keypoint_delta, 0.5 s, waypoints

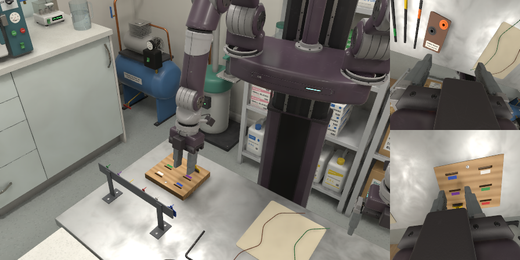R -34 708 787, -9 99 -14, -78 2 62, 40. L 397 636 477, 0 100 0, -88 0 47, 94. Base. Camera 781, 0 59 81, 100 0 0

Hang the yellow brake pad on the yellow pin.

R539510541499500497499501498 L500500500499500499499500499 B500500500
